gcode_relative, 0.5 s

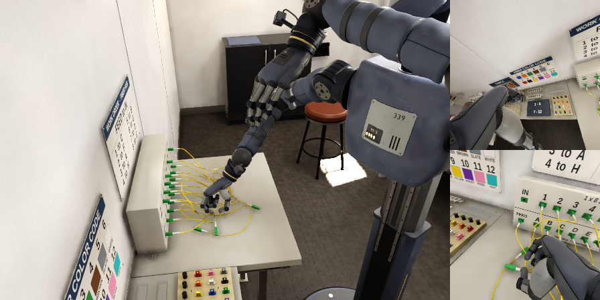R 438 -368 961, 22 38 -90, 87 -50 0, 7, tips 17 31 106, 18 63 108, 7 44 74, -10 40 66, -21 39 60. L 433 -86 1471, 0 0 -100, -100 0 0, 96, tips 15 12 123, 21 -106 124, 4 -106 125, -13 -107 122, -28 -104 102. Base. Camera 863 419 1787, -44 -73 -53, -84 54 -5

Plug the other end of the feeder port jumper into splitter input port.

T1 G91 G1 X6.8 Y6.7 Z-15.2 A-3.8 B2.2 C-1.7 S7.3
